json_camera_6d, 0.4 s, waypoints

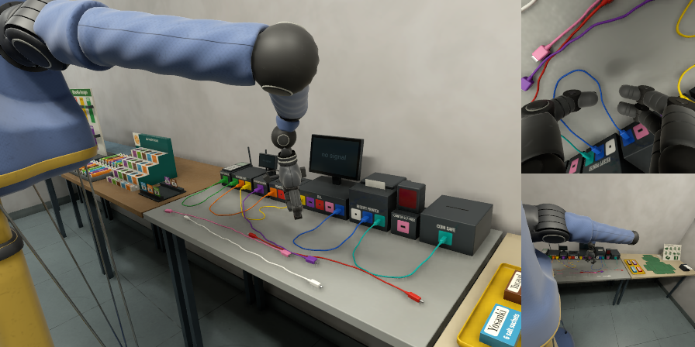R 117 129 1174, 18 91 37, -5 -36 93, 30, tips 0 -27 159, 15 26 160, -15 26 160. Base. Camera 570, -9 -95 -31
{"arm": {"position": [0.117, 0.129, 1.174], "rotation": [-0.983, 0.185, 0.018, -0.052, -0.364, 0.930], "gripper": 0.030, "thumb": [0.000, -0.027, 0.159], "index": [0.015, 0.026, 0.160], "middle": [-0.015, 0.026, 0.160]}, "base": [0.000, 0.000, 0.000]}

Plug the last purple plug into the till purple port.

{"arm": {"position": [0.131, 0.163, 1.082], "rotation": [-0.881, 0.023, 0.473, 0.426, -0.396, 0.813], "gripper": 0.030, "thumb": [0.000, -0.027, 0.159], "index": [0.015, 0.026, 0.160], "middle": [-0.015, 0.026, 0.160]}, "base": [0.000, 0.000, -0.001]}
